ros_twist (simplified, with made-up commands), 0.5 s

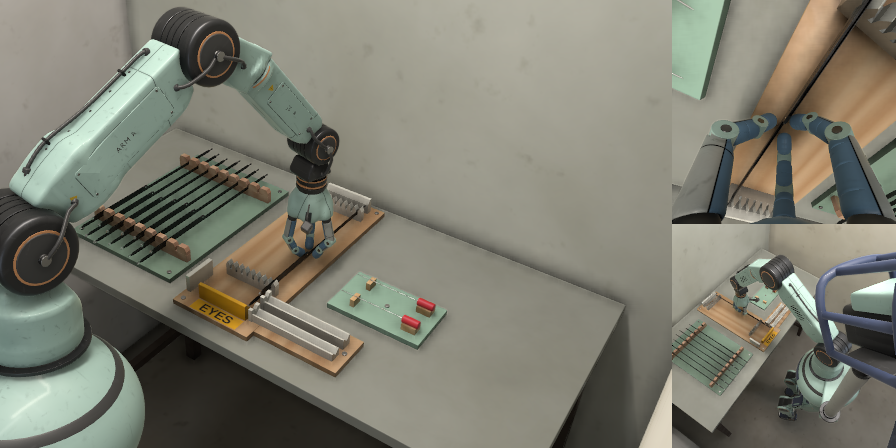R 484 -258 30, -1 1 -100, 29 96 0, 18, tips 0 -18 146, 14 8 146, -14 9 146. Base. Camera -728 -626 989, 79 20 -58, 28 -96 5

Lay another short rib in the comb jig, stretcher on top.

twist: {linear: {x: -0.001, y: 0.001, z: 0.028}, angular: {x: -0.01, y: -0.01, z: 0.00}}
gripper: {position: 0.019}
thumb: {thumb_x: 0.000, thumb_y: 0.000, thumb_z: 0.000}
index: {index_x: 0.002, index_y: 0.000, index_z: 0.000}
middle: {middle_x: 0.000, middle_y: 0.000, middle_z: 0.000}
cmd_vel: {linear: {x: 0.000, y: 0.000}, angular: {z: 0.000}}
